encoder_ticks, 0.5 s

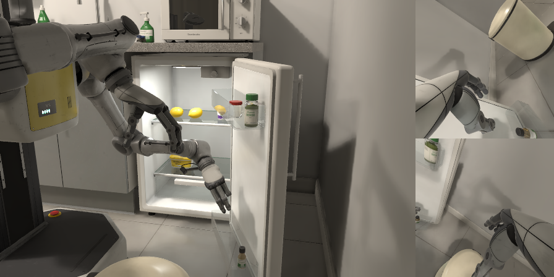R joints 79 63 -59 133 -116 93 -95, 479 -140 679, 0 0 -100, 100 0 0, 104, tips 9 -10 133, 25 112 135, 7 113 135, -11 113 131. L joints 5 32 -20 108 50 -47 -52, 585 238 350, 46 -2 -89, -37 91 -21, 57, tips 13 -14 134, 26 -88 136, 7 -87 136, -11 -43 71. Torso joints 348. Camera 787 -886 909, -22 94 -26, 97 22 0
2942,2761,1381,3565,727,3104,970,104,9,-10,133,25,112,135,7,113,135,-11,113,131,2100,2413,1823,3278,2614,1510,1457,57,13,-14,134,26,-88,136,7,-87,136,-11,-43,71,348

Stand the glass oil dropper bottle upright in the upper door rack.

2942,2761,1381,3566,727,3104,970,104,9,-10,133,25,112,135,7,113,135,-11,113,131,2177,2384,1776,3017,2761,1637,1255,57,12,-14,134,26,-88,136,7,-87,136,-11,-43,71,348
